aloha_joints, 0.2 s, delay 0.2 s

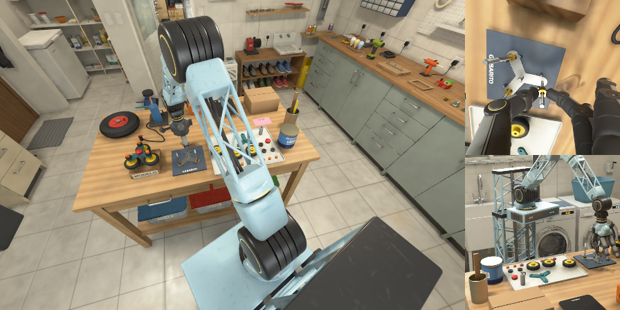R joints 2 40 0 98 0 42 8, 754 -20 968, 0 0 -100, 99 -17 0, 12, tips 0 -19 175, 30 108 170, 0 16 178, -30 94 177. Torso joints 563. Camera 4 160 1711, 54 -37 -76, -56 -83 0
[0.027, 0.697, -0.004, 1.709, 0.007, 0.737, 0.137, 0.08, 0.000, -0.019, 0.175, 0.030, 0.108, 0.170, 0.000, 0.016, 0.178, -0.030, 0.094, 0.177, 0.563]

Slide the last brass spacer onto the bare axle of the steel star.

[0.027, 0.753, -0.004, 1.716, 0.008, 0.672, 0.135, 0.00, 0.000, -0.011, 0.173, 0.030, 0.108, 0.170, 0.000, 0.005, 0.174, -0.030, 0.094, 0.177, 0.563]
